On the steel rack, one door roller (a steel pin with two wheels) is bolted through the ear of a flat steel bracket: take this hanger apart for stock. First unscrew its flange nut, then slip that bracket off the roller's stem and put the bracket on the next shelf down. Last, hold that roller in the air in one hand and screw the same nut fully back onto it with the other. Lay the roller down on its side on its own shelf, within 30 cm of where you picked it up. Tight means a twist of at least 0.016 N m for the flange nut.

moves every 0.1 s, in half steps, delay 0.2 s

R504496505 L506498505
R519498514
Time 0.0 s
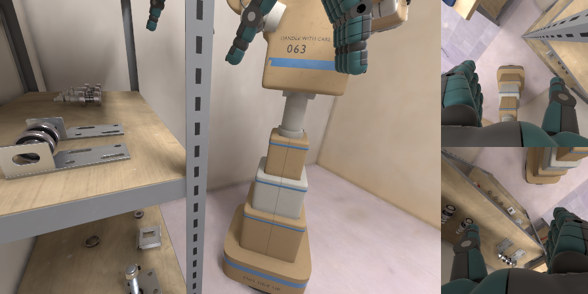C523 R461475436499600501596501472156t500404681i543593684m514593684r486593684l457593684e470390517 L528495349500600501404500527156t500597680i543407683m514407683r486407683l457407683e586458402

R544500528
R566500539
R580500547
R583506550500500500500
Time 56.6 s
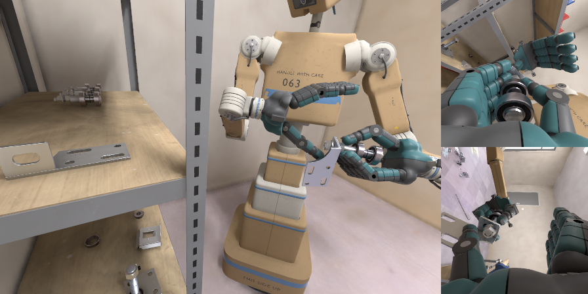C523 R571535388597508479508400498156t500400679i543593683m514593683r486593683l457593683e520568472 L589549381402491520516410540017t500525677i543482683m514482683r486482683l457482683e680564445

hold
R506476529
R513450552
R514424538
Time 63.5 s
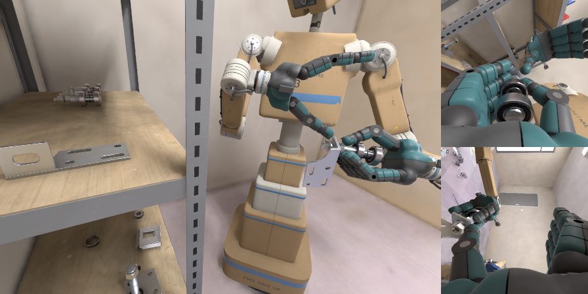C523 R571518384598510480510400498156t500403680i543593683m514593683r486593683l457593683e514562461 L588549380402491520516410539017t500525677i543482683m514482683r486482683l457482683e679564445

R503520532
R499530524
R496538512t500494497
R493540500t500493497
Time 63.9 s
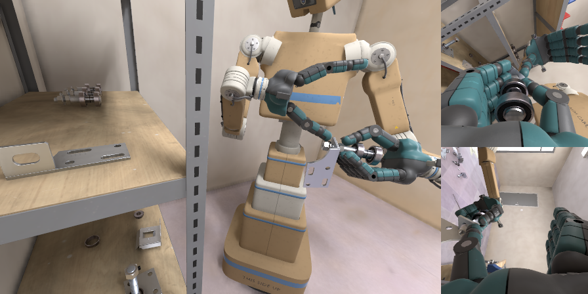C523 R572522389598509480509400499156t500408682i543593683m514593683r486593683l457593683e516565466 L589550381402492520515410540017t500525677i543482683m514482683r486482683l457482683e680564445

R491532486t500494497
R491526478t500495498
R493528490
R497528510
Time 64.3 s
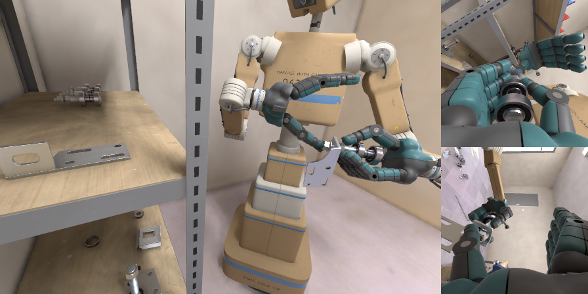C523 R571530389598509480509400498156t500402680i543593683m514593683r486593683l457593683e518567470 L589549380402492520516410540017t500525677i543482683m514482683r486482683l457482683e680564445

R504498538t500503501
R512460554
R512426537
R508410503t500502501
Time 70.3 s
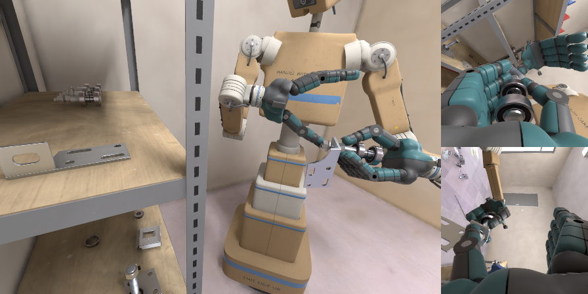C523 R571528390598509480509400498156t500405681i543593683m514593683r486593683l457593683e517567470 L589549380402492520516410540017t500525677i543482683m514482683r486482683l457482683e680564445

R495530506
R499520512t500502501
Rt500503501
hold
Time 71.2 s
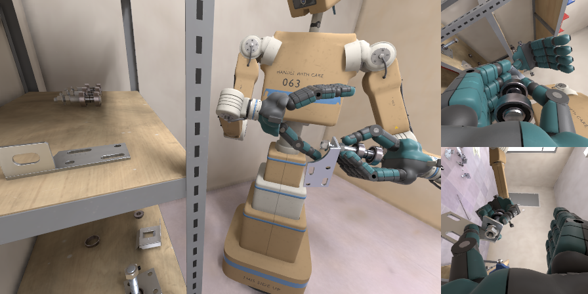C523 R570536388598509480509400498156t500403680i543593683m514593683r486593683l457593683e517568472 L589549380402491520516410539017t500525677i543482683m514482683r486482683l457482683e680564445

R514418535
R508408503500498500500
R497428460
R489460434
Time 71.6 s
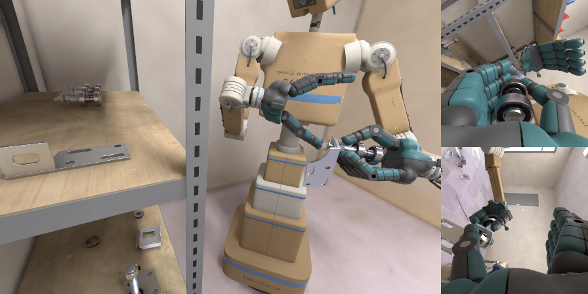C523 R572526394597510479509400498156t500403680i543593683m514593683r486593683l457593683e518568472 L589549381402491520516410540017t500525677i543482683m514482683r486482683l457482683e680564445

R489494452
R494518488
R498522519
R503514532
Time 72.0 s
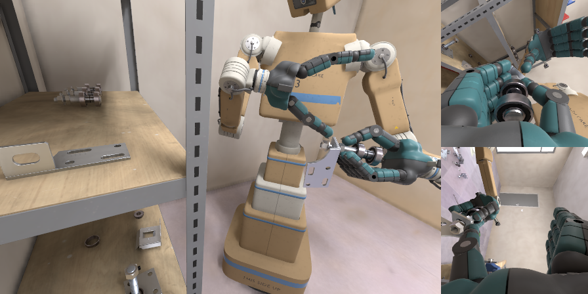C523 R570517384598510481510400498156t500403680i543593683m514593683r486593683l457593683e512561460 L588549380402491520516409539017t500525677i543482683m514482683r486482683l457482683e679564445

R502518531
R499530524
R495538514502500501500t500496498
R493538500t500494497
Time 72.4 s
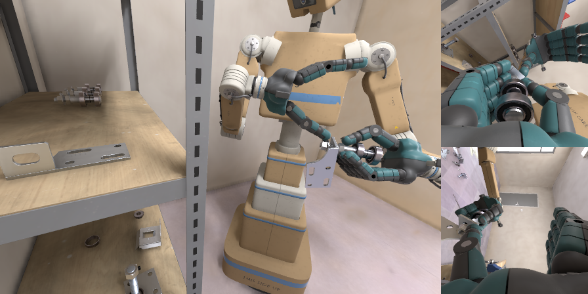C523 R571521388598509480509400499156t500407682i543593683m514593683r486593683l457593683e515565465 L589549381402492520516410540017t500525677i543482683m514482683r486482683l457482683e680564445

R491532486t500494497
R490526477t500494497
R492526487
R498528503
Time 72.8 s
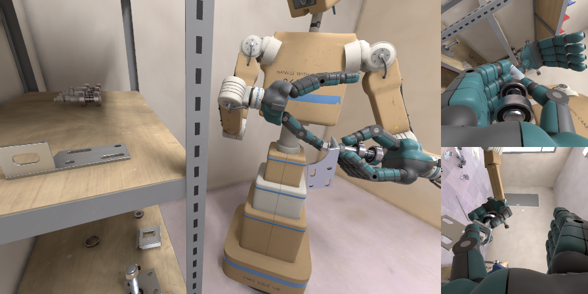C523 R570529389598510480509400497156t500404680i543593683m514593683r486593683l457593683e516567470 L589549380402492519516410540017t500525677i543482683m514482683r486482683l457482683e680564445

R499520512t500501501
Rt500502501
R498498503
Rt500503501
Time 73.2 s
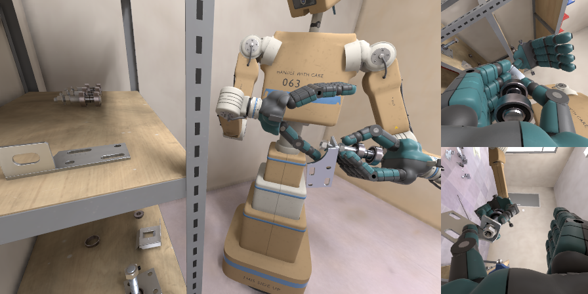C523 R569535388598509480509400498156t500400679i543593683m514593683r486593683l457593683e517568471 L589549381402491520516410540017t500525677i543482683m514482683r486482683l457482683e680564445

hold
hold
hold
R497510500508500499500t500506500i500494500m500494500r500494500l500494500 L498492503492500501500
R494526498518502496500t500511500i500488500m500488500r500488500l500488500 L498494503485498504500
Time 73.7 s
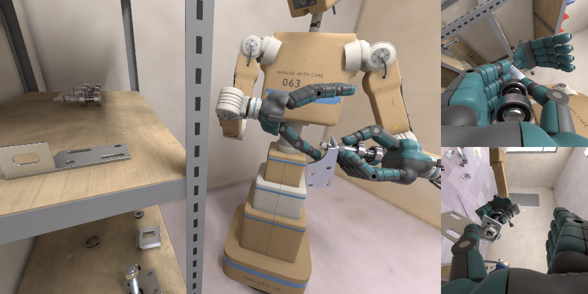C523 R569535388598510480509400498156t500404680i543593683m514593683r486593683l457593683e517568471 L589549381402491520516410539017t500525677i543482683m514482683r486482683l457482683e680564445

R492532497521502496500t500512500i500488500m500488500r500488500l500488500 L499494502479498504500
R491530498521502496500t500511500i500488500m500488500r500488500l500488500 L499494504476498505500
R492530497521502496500t500511500i500488500m500488500r500488500l500488500 L498492503476498505500
R492530497522502497500t500511500i500488500m500488500r500488500l500488500 L498494503474498505500
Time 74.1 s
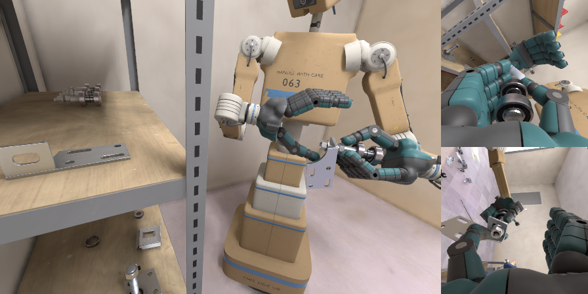C523 R568540387598510480507401487145t500412681i543583684m514583684r486583684l457583684e517568473 L589549381402492520518414548017t500525677i543482683m514482683r486482683l457482683e680564445

R494530498522502497500t500510499i500488500m500488500r500488500l500488500 L498492503472496507500
R493528500520502497500t500510499i500488500m500488500r500488500l500488500 L499494504472496507500
R494516501511502498500t500510499i500488500m500488500r500488500l500488500 L499494504471498506500
Rt500511500i500488500m500488500r500488500l500488500 L498494503470498507500
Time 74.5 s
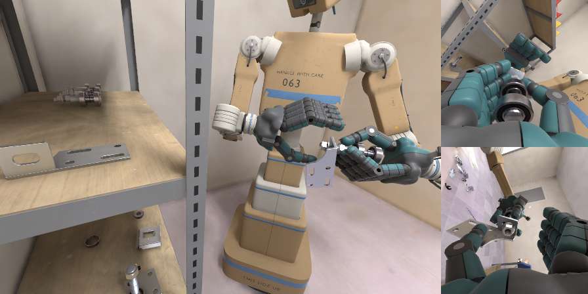C523 R567547386598510481504404471119t500424681i543569684m514569684r486569684l457569684e517569474 L589549380402492520520426564017t500525677i543482683m514482683r486482683l457482683e680564445

Rt500512500i500488500m500488500r500488500l500488500 L499494502470496507500
Rt500512500i500488500m500488500r500488500l500488500 L498494503471496506500
Rt500512500i500488500m500488500r500488500l500488500 L499492504472498504500
Rt500512500i500488500m500488500r500488500l500488500 L498492503474498505500
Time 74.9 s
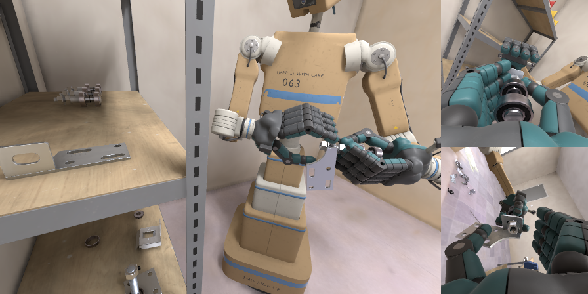C523 R566550386598510480503406466095t500435680i543555684m514555684r486555684l457555684e517569475 L589549381402491520521443580017t500525677i543482683m514482683r486482683l457482683e680564445

Rt500512500i500488500m500488500r500488500l500488500 L499494502475498506500
Rt500512500i500489500m500489500r500489500l500489500 L499494502476498505500
Rt500512500i500494500m500494500r500494500l500494500 L498494503479498504500
Rt500512500i500496500m500496500r500496500l500496500 L498492503482498504500
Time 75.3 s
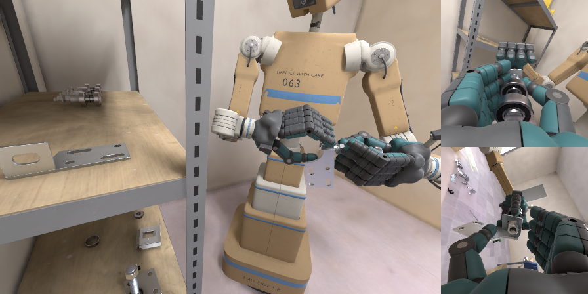C523 R567550386597510480503406466069t500447681i543542684m514542684r486542684l457542684e517569475 L589550381402492520521462590017t500525677i543482683m514482683r486482683l457482683e680564445

Rt500503499
Rt500508498i500495499m500495499r500495499l500495499 L499492504497500500500
Rt500504500i500499500m500499500r500499500l500499500
Rt500506499i500498499m500498499r500498499l500498499
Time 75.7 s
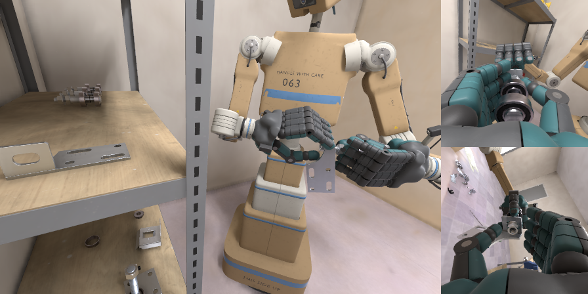C523 R567550386598510480503406466051t500458681i543535684m514535684r486535684l457535684e517569475 L589550380402492519521474594017t500525677i543482683m514482683r486482683l457482683e680564446

Rt500512498i500496499m500496499r500496499l500496499
Rt500501500i500502500m500502500r500502500l500502500
Rt500499501
hold
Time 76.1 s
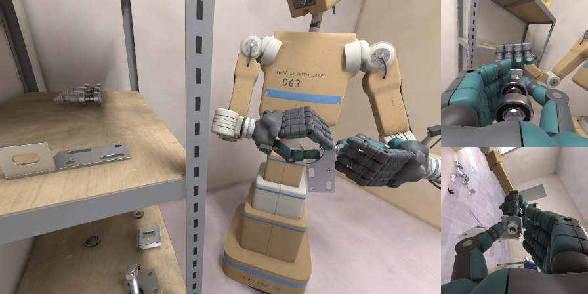C523 R567550386598510480503406466043t500463679i543532683m514532683r486532683l457532683e517569475 L589550381402492519521474594017t500525677i543482683m514482683r486482683l457482683e680564446

hold
hold
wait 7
R504502501500498497500t500505500i500495500m500495500r500495500l500495500
R511506498499496494500t500511500i500489500m500489500r500489500l500489500
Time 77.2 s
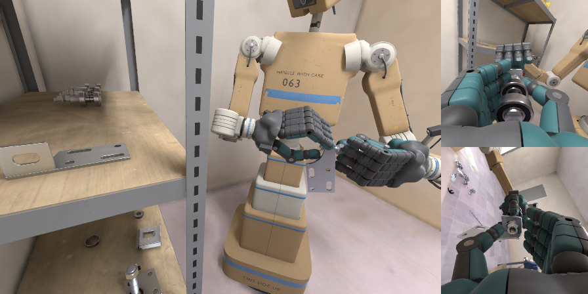C523 R567550386598510480503406466046t500463680i543534683m514534683r486534683l457534683e517569475 L589550381402492519521474594017t500525677i543482683m514482683r486482683l457482683e680564446

Rt500512500i500488500m500488500r500488500l500488500
Rt500512500i500488500m500488500r500488500l500488500
Rt500501500i500501500m500501500r500501500l500501500
R499498504t500505497i500501499m500501499r500501499l500501499 L498492503
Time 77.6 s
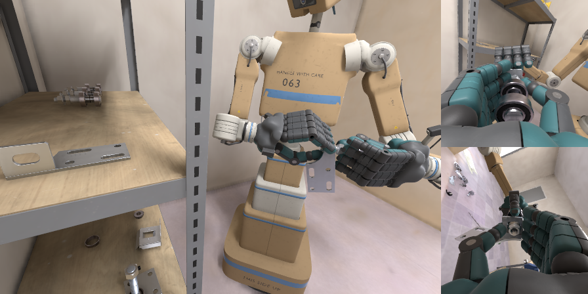C523 R568551385598508482501406466031t500470680i543526683m514526683r486526683l457526683e519569474 L589550381402492519521474594017t500525677i543482683m514482683r486482683l457482683e680564446

Rt500502498i500503499m500503499r500503499l500503499
Rt500506498i500497499m500497499r500496499l500497499
Ri500496500m500496500l500496500
Rt500506499
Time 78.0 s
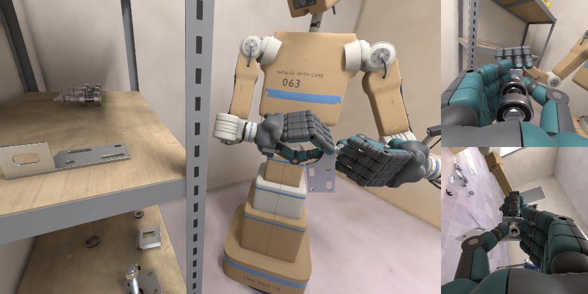C523 R568551385598508482501406466024t500475679i543525683m514525683r486525683l457525683e519569474 L589550380402492519521473594017t500525677i543482683m514482683r486482683l457482683e680564446

Rt500506499i500497500m500497500l500497500
Rt500507498 L498492503502500501500
Rt500507498i500497499m500497499r500497499l500497499 L498492503514502498500
Rt500508498i500496499m500496499r500496499l500496499 L498492503532504494500
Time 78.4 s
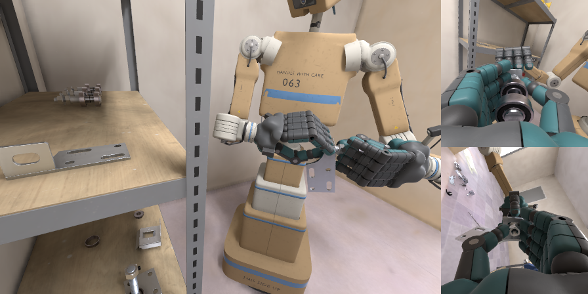C523 R568551385598508482501406467021t500476679i543522683m514522683r486522683l457522683e519569474 L589550380402492519521473594017t500525677i543482683m514482683r486482683l457482683e680564446

Rt500508498r500496499 L498492503543504492500
Rt500509497i500496499m500496499r500496499l500496499 L498492503549504492500
R498498503t500509497i500496499m500496499r500495499l500496499 L498490503553504490500
Rt500510497i500495499m500495499l500495499 L498490503557506490500
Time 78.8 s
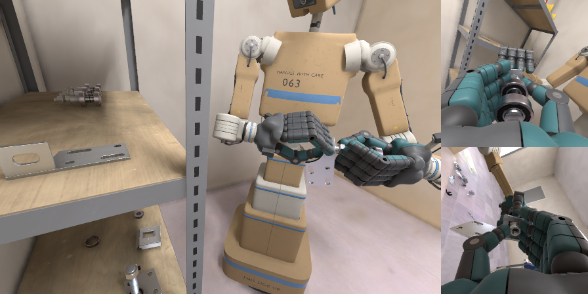C523 R568551385598508482501406466018t500478679i543521683m514521683r486521683l457521683e519569474 L589549380402491519521449584017t500525677i543482683m514482683r486482683l457482683e680564446

R499498502 L498490503561506488500
R499498502t500511496i500495499m500495499r500494499l500495499 L498490503563506490500
Ri500494498m500494498r500494498l500494498 L498490503564506488500
Rt500512495 L498490503566506489500
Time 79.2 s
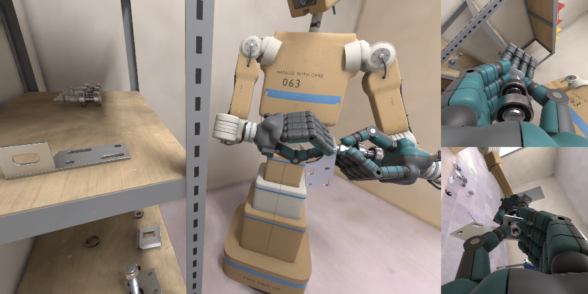C523 R568551385598507482501406467016t500479679i543521683m514521683r486521683l457520683e518569474 L589549380402491518518417553017t500525677i543482683m514482683r486482683l457482683e680564446

Rr500493498 L499488502567506490500
Rt500513495i500494498m500494498l500494498 L497488500568506489500
Rt500513495m500493498 L497490500566506489500
L497490500564506491500
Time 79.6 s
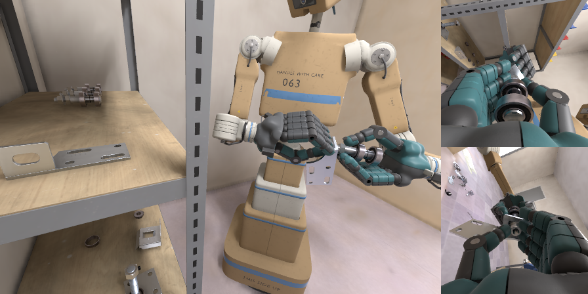C523 R568551385598507482501406467015t500479679i543520683m514520683r486520683l457520683e518569474 L589549380402490517511401505017t500525677i543482683m514482683r486482683l457482683e680564447

Rt500514495i500493498r500492498l500493498 L497490500562504491500
Rt500515494m500492498r500492497 L497490500560504490500
R498500506 L497490500556504492500
L497490500550504493500
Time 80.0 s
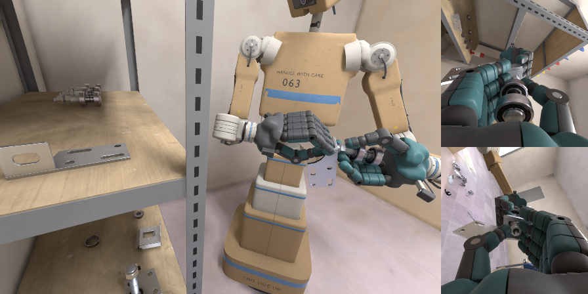C523 R568551385598507481500406467015t500480678i543520683m514520683r486520683l457520683e518569474 L589549380402491516501409458017t500524677i543482683m514482683r486482683l457482683e680564447

L496490499548502493500
L497490498539502494500
L497490500524500498500
hold
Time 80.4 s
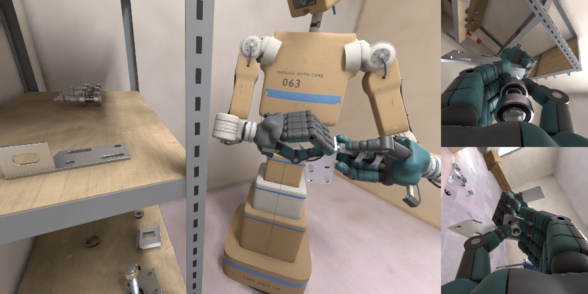C523 R568551385598507481500406467014t500480678i543520683m514520683r486520683l457520683e518569474 L588549380402492516494431428017t500524677i543482683m514482683r486482683l457482683e680564447

hold
hold
Rt500511496i500494498m500493498r500493498l500494498
Rt500504498i500498499m500498499r500498499l500498499
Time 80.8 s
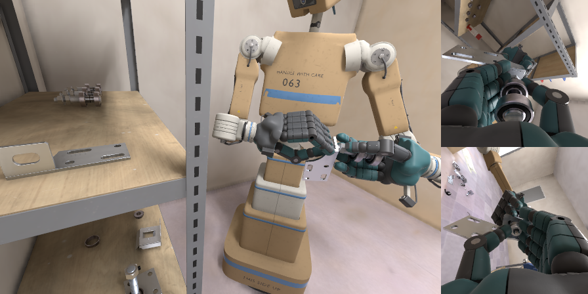C523 R568551385598507481500406467014t500480678i543520683m514521683r486521683l457520683e518569474 L588549380402492516493436423017t500524677i543482683m514482683r486482683l457482683e680564447

Rt500499500i500501500m500501500r500501500l500501500
Ri500501500m500501500r500501500l500501500
Rt500498500i500501500m500501500r500501500l500501500
Rt500497500i500502500m500502500r500502500l500502500
Rt500493501i500505500m500505500r500505500l500505500 L497492500
Rt500486502i500510500m500511500r500511500l500510500 L497492500
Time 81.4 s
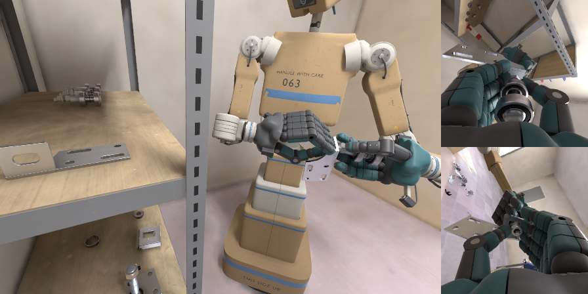C523 R568551385598507481501406466018t500479679i543523683m514523683r486523683l457523683e518569474 L589549380402492516493436423017t500524677i543482683m514482683r486482683l457482683e680564446

Rt500486502m500513500r500512500
Rm500508500r500511499
Rm500503500
Rt500496500m500500499r500501500 L498494503500500500500
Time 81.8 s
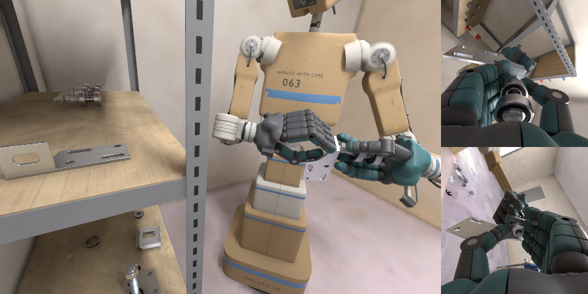C523 R568551385598508482501406466036t500470680i543532684m514532684r486532684l457532684e518569474 L588549379402491516494436423017t500524677i543482683m514482683r486482683l457482683e680564446

Rt500497500i500499500m500499500r500499500l500499500
hold
hold
L499492504485498504500
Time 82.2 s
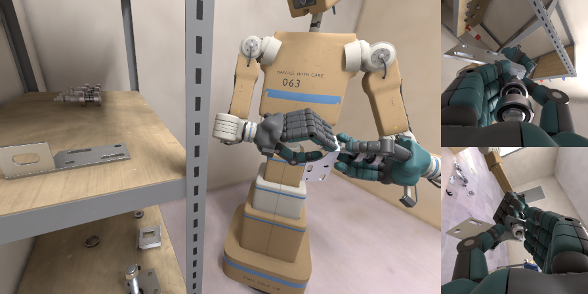C523 R568551385598508482501406466046t500463680i543535683m514535683r486535683l457535683e518569474 L588549379402491516494436423017t500524677i543482683m514482683r486482683l457482683e680564446

L499492504468498506500
L499494504457498508500
L499492504453496510500
L499492504450496510500
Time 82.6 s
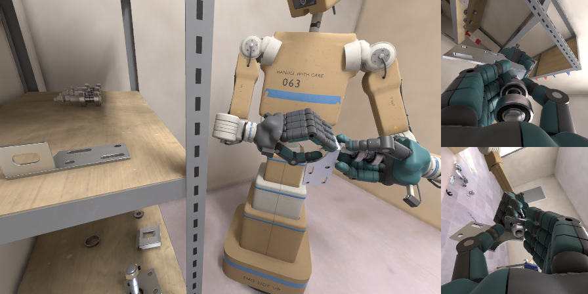C523 R568551385598508482501406466046t500463680i543535683m514535683r486535683l457535683e518569474 L588549379402491516496425434017t500524677i543482683m514482683r486482683l457482683e680564447

L499492504446496509500
L498494503443496510500
L498494503440496510500
L499492504439496512500
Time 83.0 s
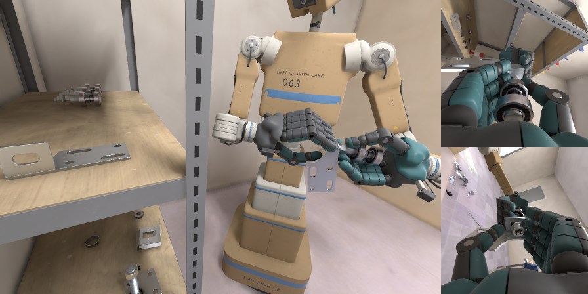C523 R568551385598508482501406466046t500463680i543535683m514535683r486535683l457535683e518569474 L588549379402491517504405469017t500524677i543482683m514482683r486482683l457482683e680564446

L499492504436496512500
L499494504436496512500
L498494503436496512500
L496492505436496512500
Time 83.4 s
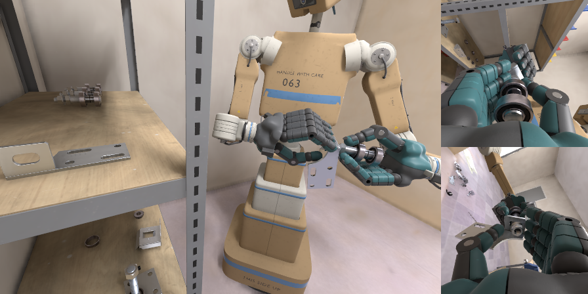C523 R568551385598508482501406466046t500463680i543535683m514535683r486535683l457535683e518569474 L589549380402491518512402515017t500524677i543482683m514482683r486482683l457482683e680564446

L496492505436496512500
L498494506436496512500
L499494504439496512500
L499494504442496511500
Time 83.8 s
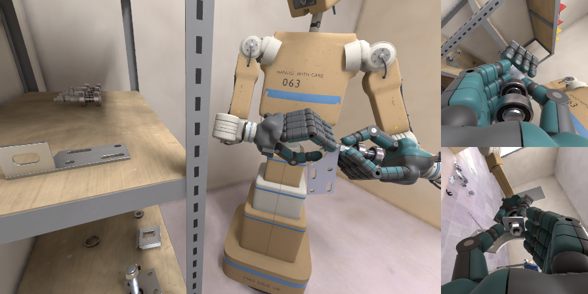C523 R568551385598508482501406466046t500463680i543535683m514535683r486535683l457535683e518569474 L588549380402491520519421559017t500524677i543482683m514482683r486482683l457482683e679564445

L499494502444496511500
L499494502447496510500
L498494503451496508500
L498494503457496508500
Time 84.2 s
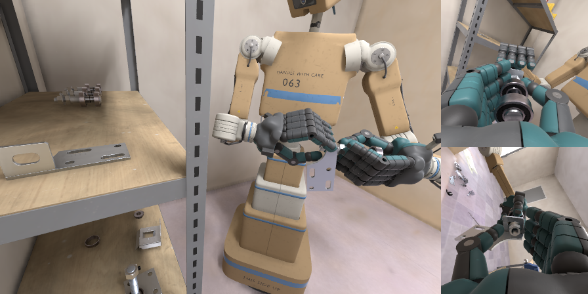C523 R568551385598508482501406466046t500463680i543535683m514535683r486535683l457535683e518569474 L589549380402492520522456587017t500525677i543482683m514482683r486482683l457482683e679564444

L499494504462498507500
L498494503478498503500
hold
L498492503499500502500
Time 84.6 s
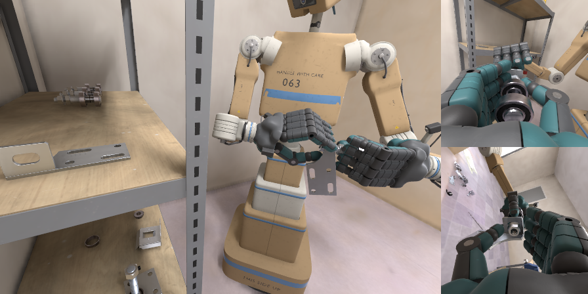C523 R568551385598508482501406466046t500463680i543535683m514535683r486535683l457535683e518569474 L589550380402493521521485597017t500525677i543482683m514482683r486482683l457482683e680564444

hold
hold
R499500502t500503500i500497500m500497500r500497500l500497500
R497502500498502499500t500509500i500492500m500492500r500492500l500492500
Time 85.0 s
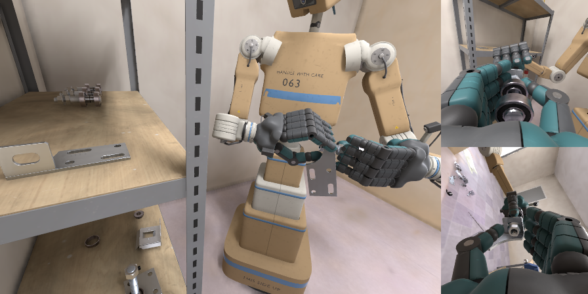C523 R568551385598508482501406466046t500463680i543535683m514535683r486535683l457535683e518569474 L588550380402493520521486597017t500525677i543482683m514482683r486482683l457482683e680564444

Rt500512500i500488500m500488500r500488500l500488500 L500494503500500500500
Rt500512500i500488500m500488500r500501500l500488500
Rt500505500i500496500m500496500r500499500l500496500
R498500503t500503498i500500499m500500499r500500499l500500499 L498490503
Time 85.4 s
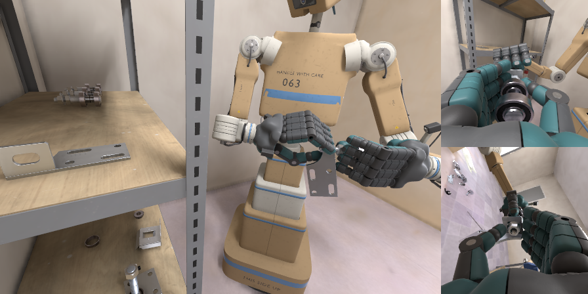C523 R568551385598507481500406467032t500470681i543527684m514527684r486527684l457527684e518569474 L589550380402494520521486597017t500525677i543482683m514482683r486482683l457482683e680564444

Rt500510496i500497498m500497498r500497498l500497498
Rt500517493i500493497m500493497r500493497l500493497
Rt500517493i500492497m500492497r500491497l500492497
Rt500518493i500490497m500490497r500489497l500490497
